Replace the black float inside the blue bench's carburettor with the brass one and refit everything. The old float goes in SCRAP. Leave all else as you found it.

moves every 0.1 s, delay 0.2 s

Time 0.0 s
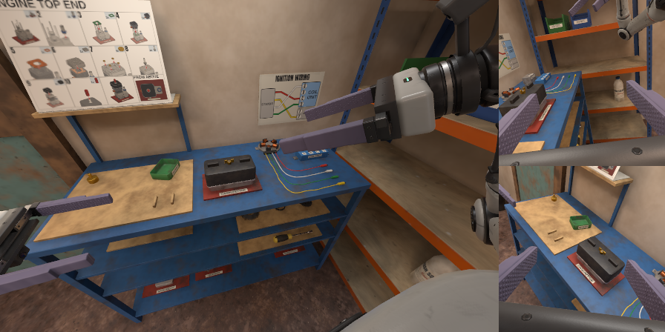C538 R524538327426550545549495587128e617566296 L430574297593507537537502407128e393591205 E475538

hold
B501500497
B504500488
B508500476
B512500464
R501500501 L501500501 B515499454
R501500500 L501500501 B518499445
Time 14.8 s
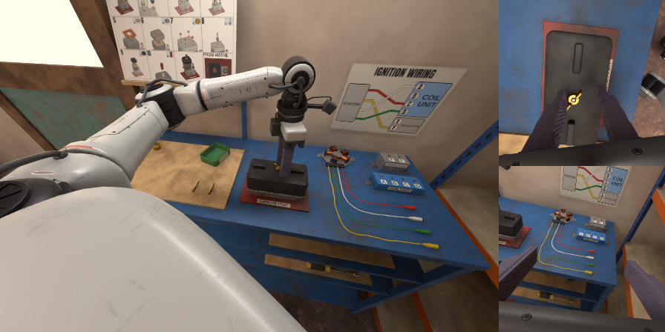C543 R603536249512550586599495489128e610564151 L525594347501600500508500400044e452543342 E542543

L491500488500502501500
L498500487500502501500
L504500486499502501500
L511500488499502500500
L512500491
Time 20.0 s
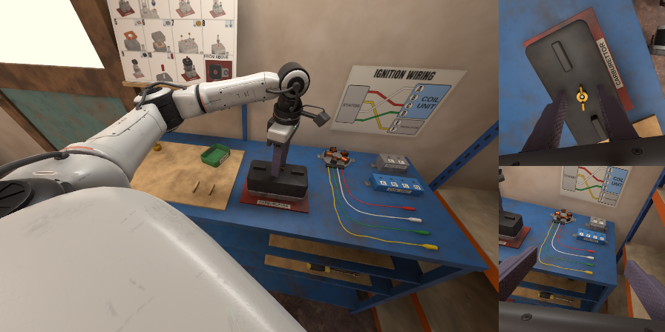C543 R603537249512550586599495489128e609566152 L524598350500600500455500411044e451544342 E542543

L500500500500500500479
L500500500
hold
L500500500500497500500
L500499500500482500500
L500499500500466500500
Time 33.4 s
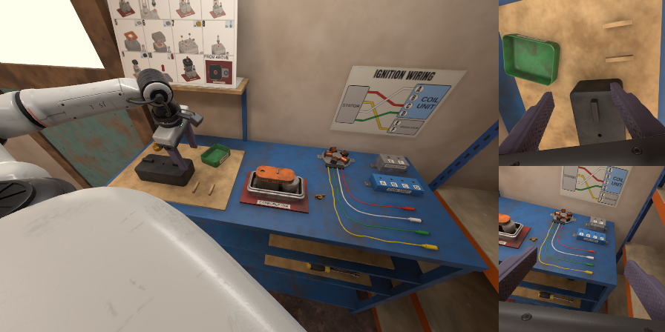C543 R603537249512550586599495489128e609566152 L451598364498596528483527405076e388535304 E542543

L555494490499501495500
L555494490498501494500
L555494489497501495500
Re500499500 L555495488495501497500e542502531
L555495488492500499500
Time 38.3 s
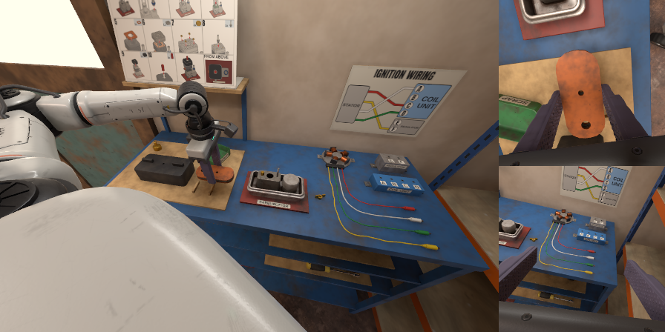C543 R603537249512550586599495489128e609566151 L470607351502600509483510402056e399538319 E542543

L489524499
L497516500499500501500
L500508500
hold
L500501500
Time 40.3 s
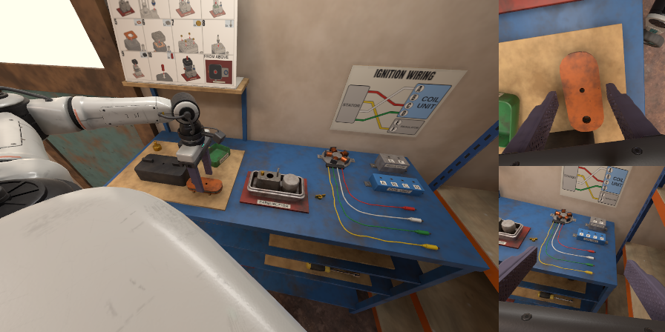C543 R603537249512550586599495489128e609566151 L463613350500600501483501401071e396537315 E542543

L550487502513499495500
L552490501514500493500
L553492500511500492500e527503522
L553492499506500493500
L552492499500501495500
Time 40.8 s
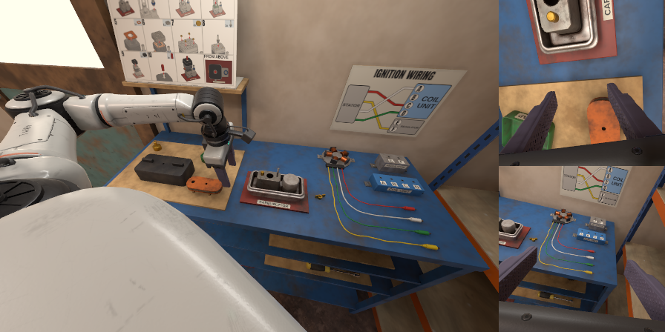C543 R603537249512550586599495489128e609566151 L487605351508597523485524404074e406540325 E542543

L550493497495501498500
L549493495491500502500
L548494494487500506500
L547495493487500508500
L545496494489500508500
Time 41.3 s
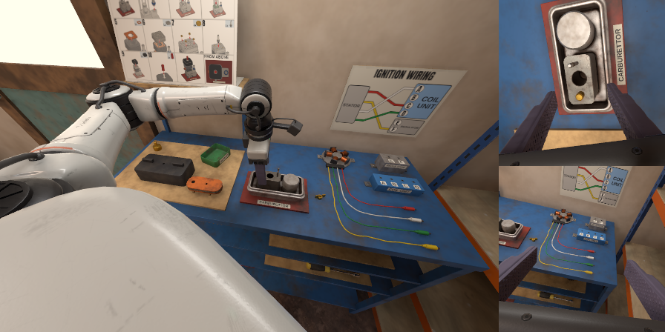C543 R603537249512550586599495489128e610566151 L516601350511598516486517403074e430542338 E542543

L537500495492500506500
L526506497496499503500
L514507499
hold
hold
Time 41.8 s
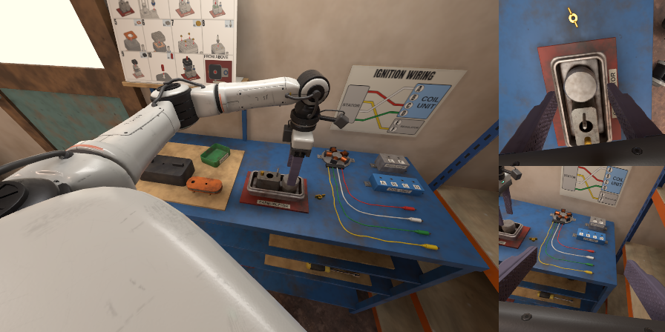C543 R603537249512550586599495489128e609566151 L535601348499600500485499401074e460542342 E542543

L500500501
hold
L500506500
L500516500
L500521501
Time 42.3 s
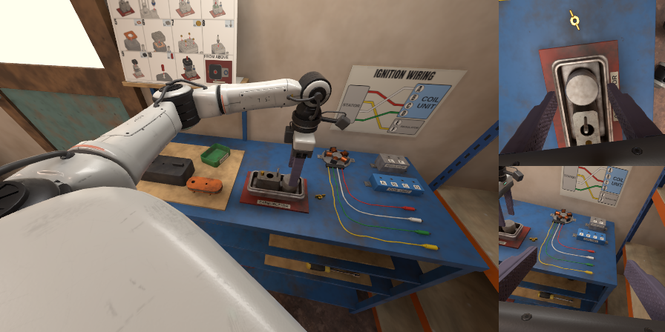C543 R603537249512550586599495489128e609566151 L536602348500600500486500401074e461542342 E542543

L500520501
L500514500
L500506500
L500501500
hold
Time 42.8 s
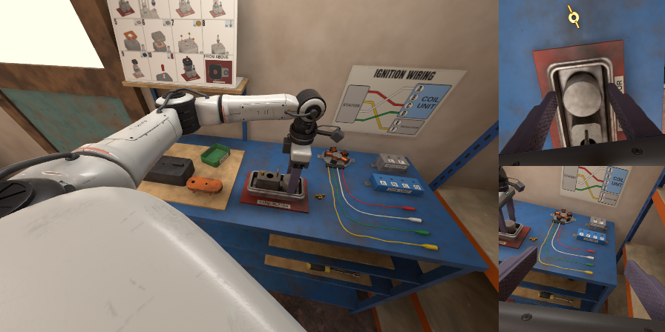C543 R603537249512550586599495489128e609566151 L536611348500600500486500401074e461546341 E542543

L500500500500500500460
L500500500500500500460
L500500500500500500460
hold
L500500500500500500460
L500500500500500500490
L500500500500500500490
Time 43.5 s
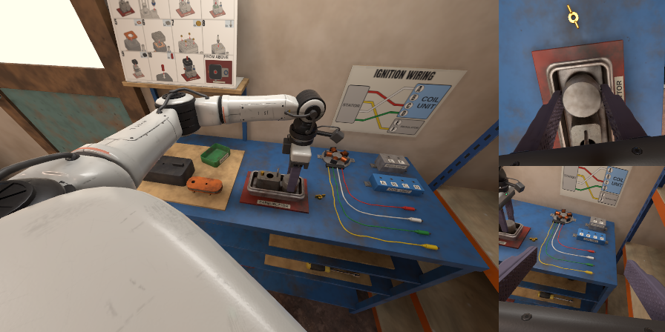C543 R603537249512550586599495489128e609566152 L536611348500600500485500401054e461547341 E542543

L500500500500500500490
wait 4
L500498500
L500496500
L500494500
L500493500
L500495500
L500496501
L500497500
hold
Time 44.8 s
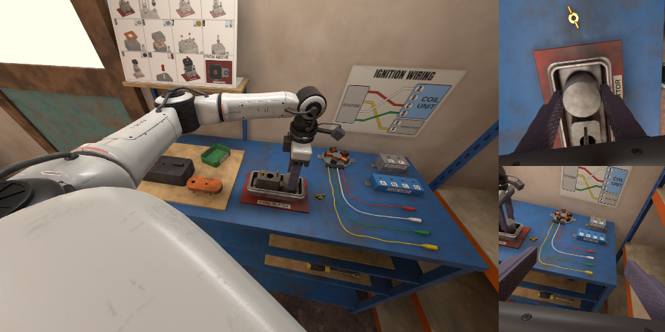C543 R603537249512550586599495489128e609566152 L536609348500600500486500401054e461546342 E542543

hold
hold
L500492500500501500500
L501484499500503500500
L507483493500507500500
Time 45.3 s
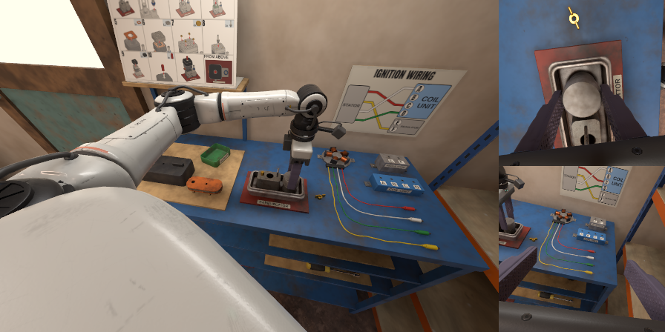C543 R603537249512550586599495489128e609566151 L536608348500600500485500401054e461545341 E542543

L513487487500512500500
L520493482500515500500e521494497
L525500477500517500500e524495496
L526506476500518500500e527501494
L526508476500518500500e525504493
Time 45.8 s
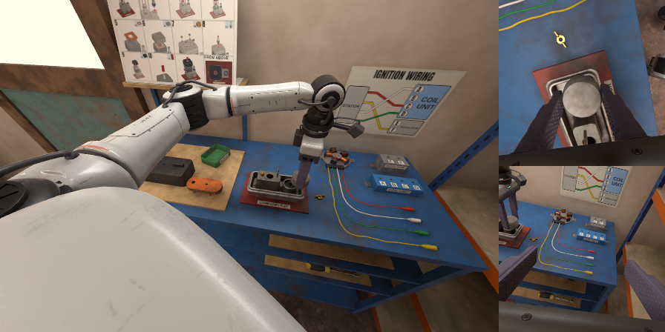C543 R603538249512550586599495489128e609567152 L543602341500600500466500406054e467543341 E542543

L525512477500518499500
L522518479500518499500
L519523482500518500500
L515528486500518500500
L509529491500516499500
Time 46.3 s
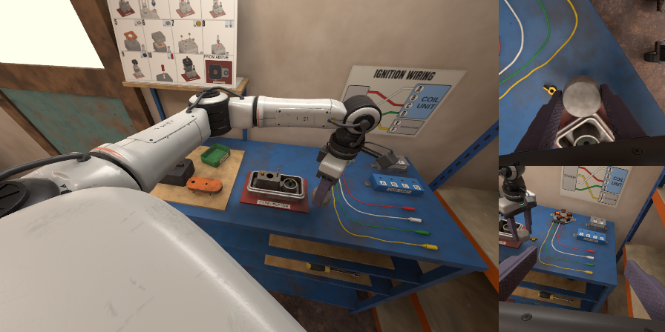C543 R603537249512550586599495489128e609566152 L556609329500600500435500424054e480544337 E542543

L504527496500513499500
L501521499500508500500
L500515500500504500500
L500507500
hold
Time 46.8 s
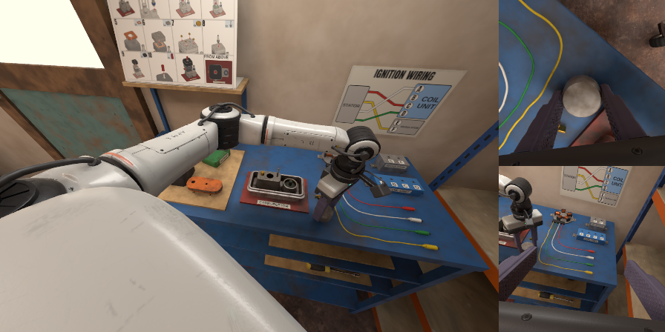C543 R603537249512550586599495489128e609566151 L560623326500600500419500441054e485551335 E542543

hold
L500501500500499500515
hold
L500501500500500500500
hold
hold
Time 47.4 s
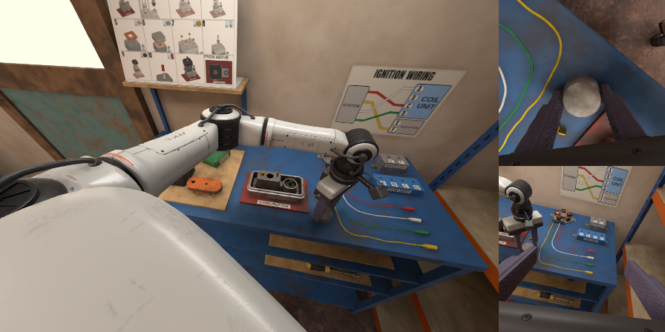C543 R603537249512550586599495489128e609566152 L560624326500600500419500441054e485551335 E542543

hold
L500498500
L500490500
L500482500500501500500
L500480501501505500500
L499481502503509499500
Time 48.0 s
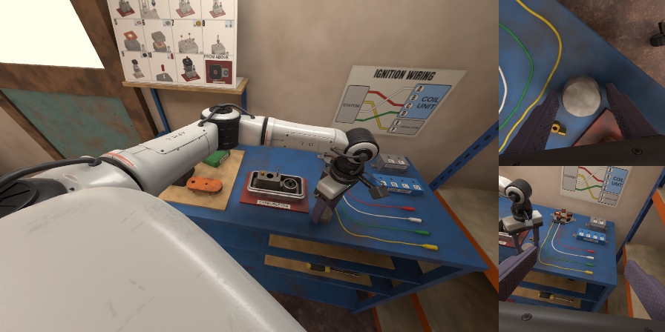C543 R603537249512550586599495489128e609566152 L560622326500600500419500442069e485551335 E542543

L496482505504513499500
L493481508505516499460
L491483509505517499460
L489485511505516499460
L486488513505516499465
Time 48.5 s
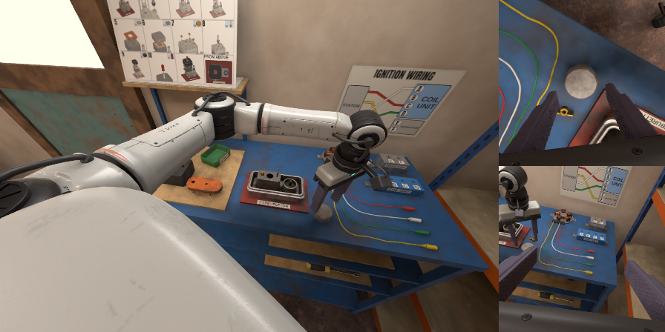C543 R603537249512550586599495489128e609566152 L558611328502600506409505459069e483545337 E542543

L485490514506517500500
L485492515506517500500
L485493515506516501500
L484494515506516501500
L483495515506516501500
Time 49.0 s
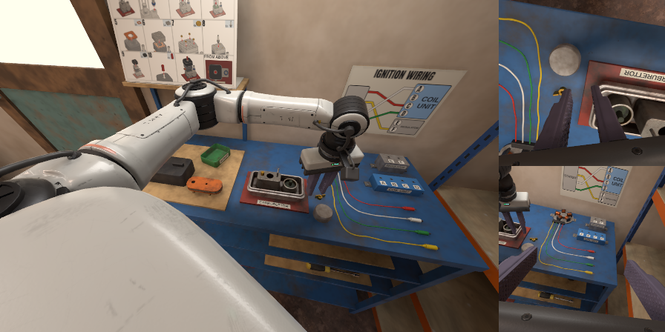C543 R603537249512550586599495489128e609566152 L551605335507599515401509490028e472541340 E542543

L483496516506516501500
L484497516507516502500
L484499515507516502500
L485501514507515502500
L488504511505512502500
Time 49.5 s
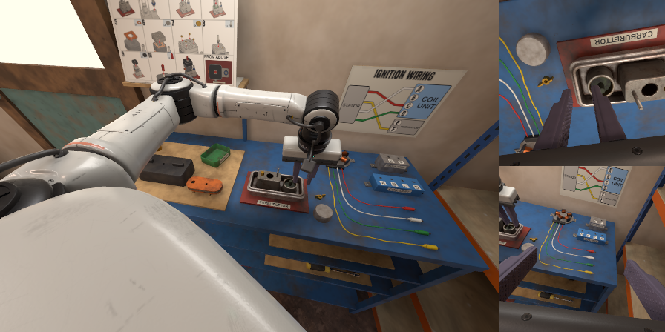C543 R603537249512550586599495489128e609566152 L541602343511596524403506522028e460538342 E542543

L493506507504509502500
L497504504
hold
L500500500500500500500
hold
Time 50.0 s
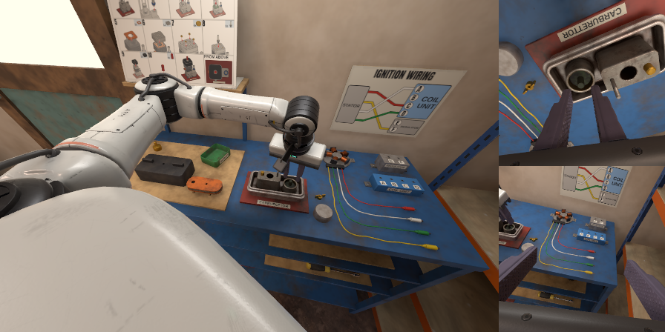C543 R603537249512550586599495489128e609566152 L536604348514594530409500542028e453539342 E542543

L500501500
L500507500
L500514500
L500515500
L500512500
L500506500
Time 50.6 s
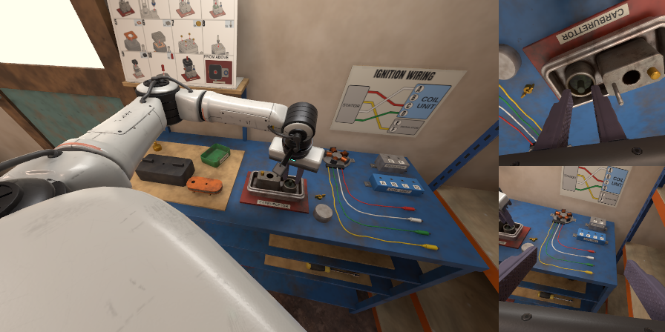C543 R603537249512550586599495489128e609566152 L536608348514594530409500542028e453540342 E542543

L500502499
hold
L500500500500500500481
hold
hold
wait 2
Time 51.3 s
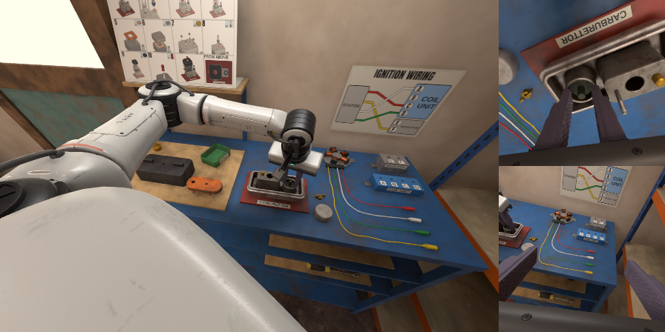C543 R603537249512550586599495489128e609566152 L536610348514594530409500542028e453541342 E542543

hold
L500500500500500500497
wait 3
L500489500
L500475500
L500464500500499499500
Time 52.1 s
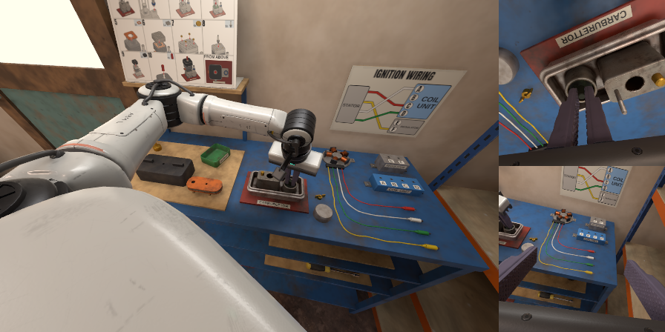C543 R603537249512550586599495489128e609566152 L536610348514594530409500542010e453541342 E542543

L500458500499497499500
L499455501497497498500
L497456502496497496500
L487465508497497496500
L478477515498497497500
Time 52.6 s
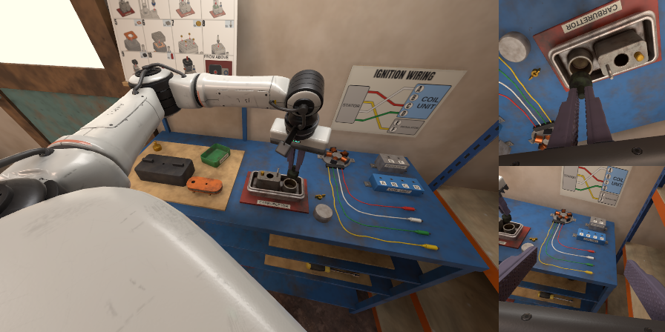C543 R603537249512550586599495489128e609566152 L536591348515595529408503539010e452534342 E542543

L467491522498496498500
L459502527499495499500
L455509530501494500500e457504490
L454513531502494502500
L455515530501495503500
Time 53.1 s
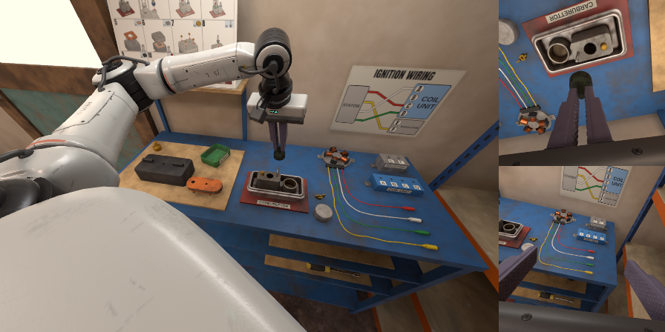C543 R603537249512550586599495489128e609566152 L521581357518595526406510532010e435533340 E542543

L455516530501494503500
L455515530502494503500
L454515530502494503500
L454515530502494503500
L455515530501494503500
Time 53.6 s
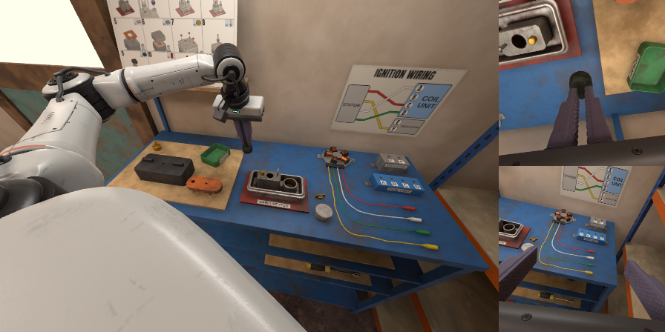C543 R603537249512550586599495489128e610566151 L496588374512595530403505522010e417536332 E542543

L456516529501494502500
L458517527501495502500
L468518521501496501500
L479517514501497500500
L489511507
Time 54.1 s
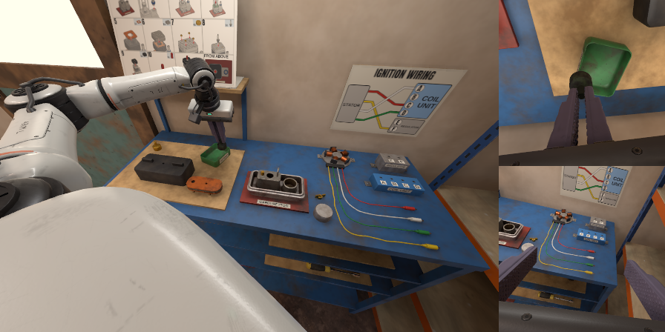C543 R603537249512550586599495489128e610566151 L471597389504594533401500511010e406538325 E542543

hold
hold
hold
hold
L499508500500499500500
L498516500
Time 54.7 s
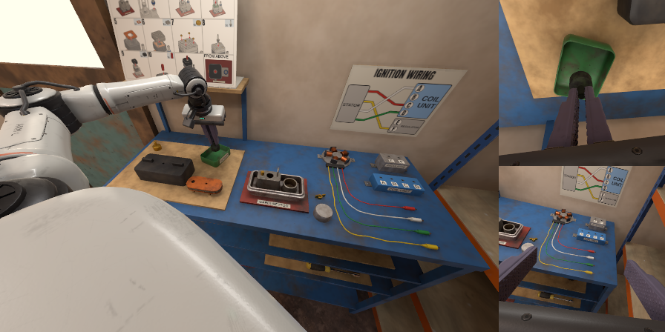C543 R603537249512550586599495489128e610566151 L465602393503594534400500509010e404539324 E542543

L498521500
L499521500
L500517500
L500511500
L500506500
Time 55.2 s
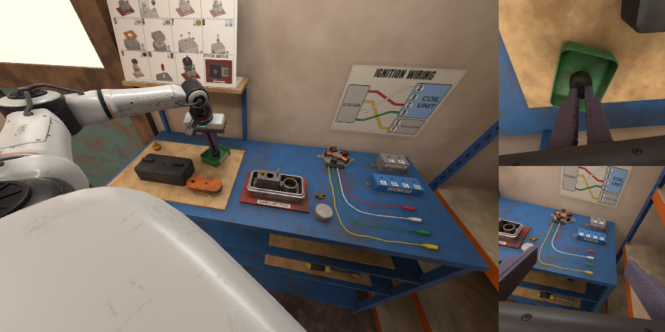C543 R603537249512550586599495489128e610566151 L464610393503594534400500508010e404539324 E542543

hold
hold
hold
L500501500499500500513
hold
hold
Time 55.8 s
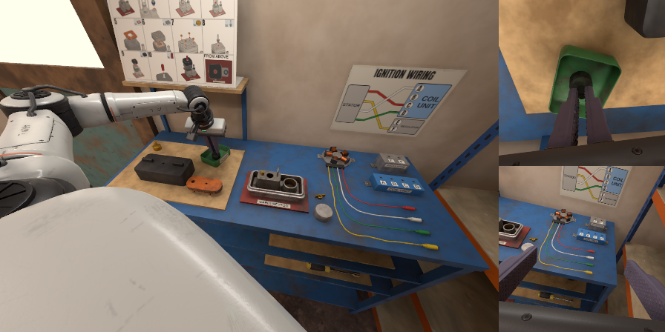C543 R603537249512550586599495489128e610566151 L464613393503594534400500508010e404540324 E542543

hold
hold
hold
L499494500501499500500
L498484501501498500500
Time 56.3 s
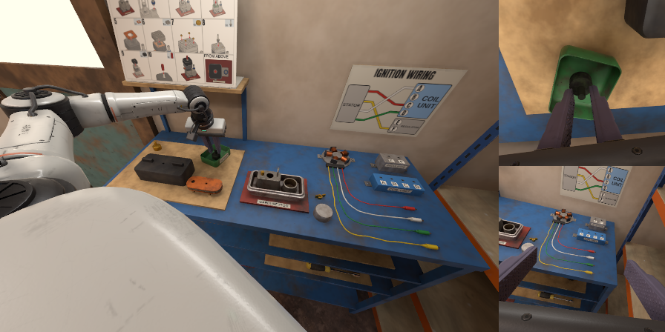C543 R603537249512550586599495489128e610566151 L464613393503594533400500508023e404540324 E542543

L490478503501496500500
L477479505500494501500
L464484508501493501505
L454491511501492500500
L448496512501490500500
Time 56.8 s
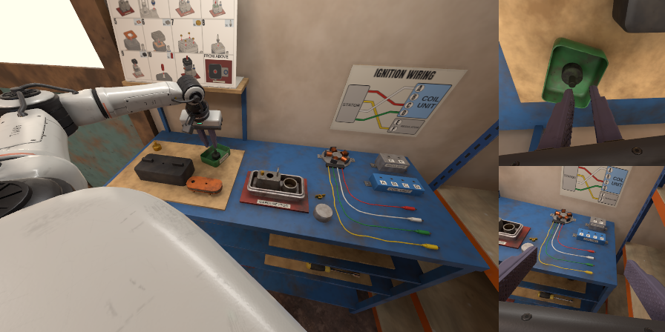C543 R603537249512550586599495489128e609566151 L459605394500594534400500502023e402539322 E542543

L447499512501490500500
L447501511501490500500
L447502511501490501500
Re499500500 L446501512502491501500e491502489
L447500512503491501500
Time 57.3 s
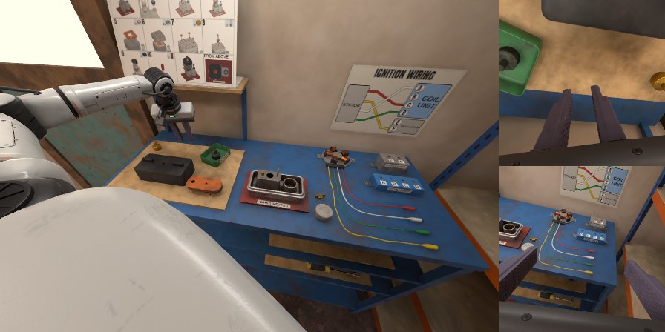C543 R603537249512550586599495489128e609566151 L431603400494593535401500484028e394537313 E542543

L448501512505490502500
L448504512505490502500
L457506510504492501500
L471510507503494501500
L484509504503497501500
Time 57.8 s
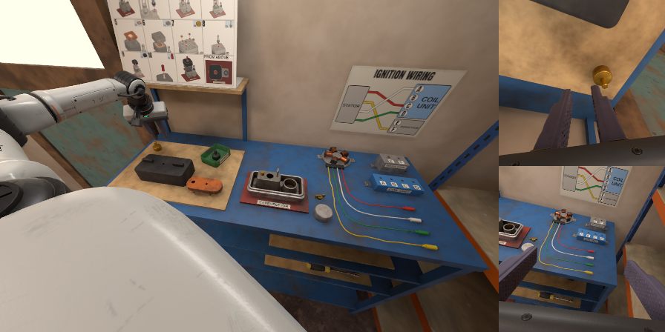C543 R603537249512550586599495489128e609566151 L402605406486591539406500466028e390538308 E542543

hold
L499501500500499500500
hold
hold
L501506501502500501500e499506498
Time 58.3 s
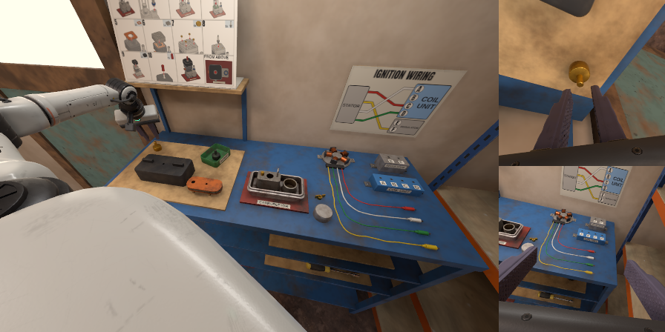C543 R603537249512550586599495489128e609566151 L393608408483589541408500461028e389538307 E542543

L501513502504501502500
L499514502
L499512500
L500508500
hold
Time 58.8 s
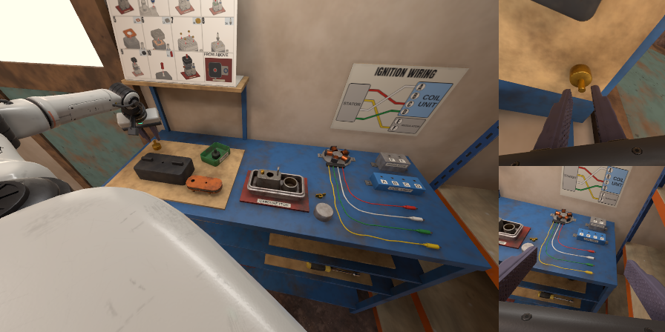C543 R603536249512550586599495489128e610564151 L393611409481588544408500461028e389538307 E542543

hold
L500500500500500500481
hold
hold
hold
hold
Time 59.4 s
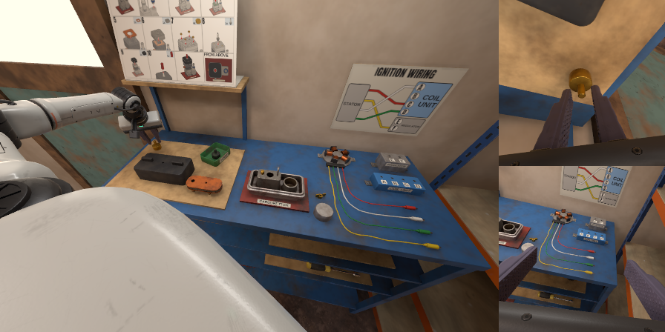C543 R603536249512550586599495489128e610564151 L393613409481588544408500461027e389538307 E542543

hold
L500500500500500500497
L500500500500500500507
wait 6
L503490498500501500504
L509481496499502499500
L522478490497504499500
L536480484495506499500
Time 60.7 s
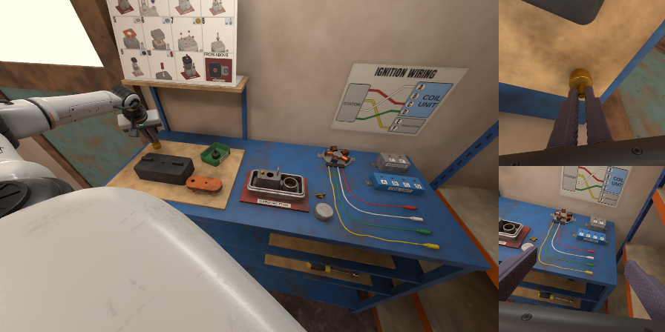C543 R603536249512550586599495489128e610564151 L394610408482588544407500462010e389538306 E542543

L545484479493507499500
L549489477492507498500
L550491477493507498500
L550490477495508498500e503502506
L550490477497508498500e504503507
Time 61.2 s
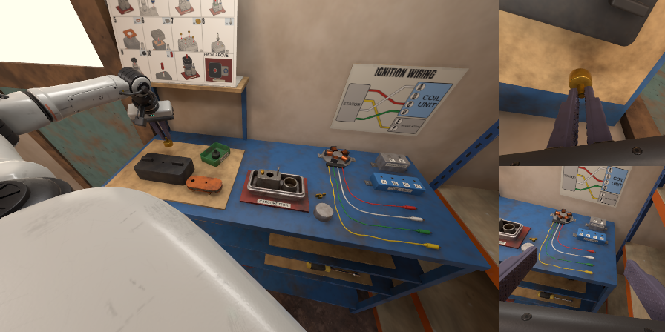C543 R603536249512550586599495489128e610564151 L416601398489592537404499473010e389537306 E542543

L550490478498508498500e506502509
L550490478498508498500e508501511
L550490478498508498500
L550490478499507498500
L551490478499508498500
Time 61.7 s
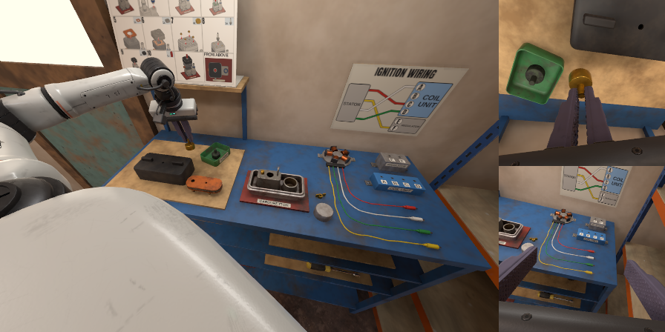C543 R603536249512550586599495489128e610564151 L444595386497594534401501488010e392538311 E542543

L550490478498508498500
L550490478498508498500
L550490477499508498500
L550490477499508498500
L550490478499508498500
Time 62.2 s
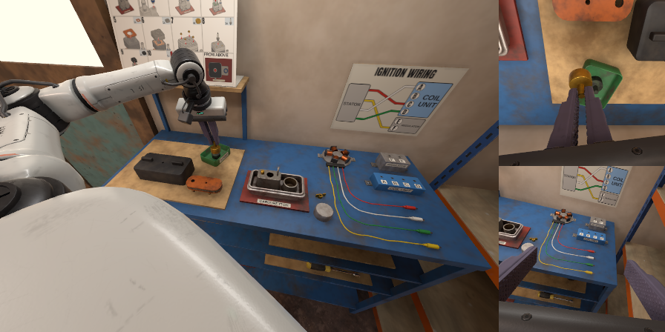C543 R603536249512550586599495489128e610564151 L473589374505595531400504503010e401537321 E542543

L551490478499508498500e531495520
L550490478499508498500e533492519
L550489478499508497500
L550490478499508497500
L550491477499508498500
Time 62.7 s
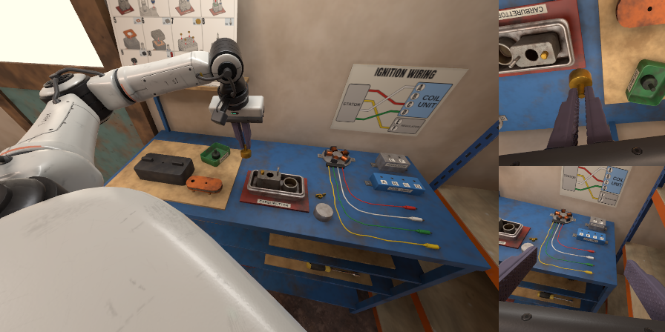C543 R603536249512550586599495489128e610564151 L501584363512595529402507518010e417535333 E542543

L550493478502508498500
L549496480505507499500
L542505483507506500500
L534516487509505501500e533501504
L521528493510505501500e521507502
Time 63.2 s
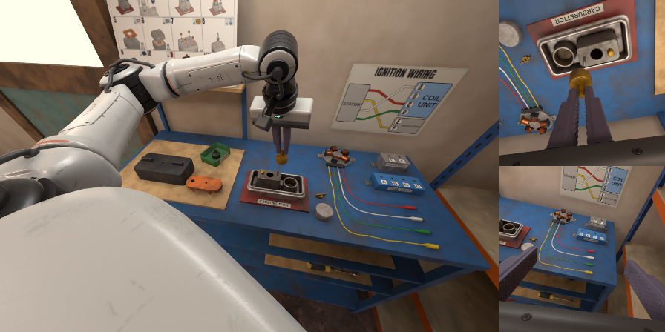C543 R603536249512550586599495489128e610564151 L528580351518593530406508532010e440533341 E542543

L510535498509505501500e510511501
L504536500507504500500
L501530500504504500500
L500517500
hold
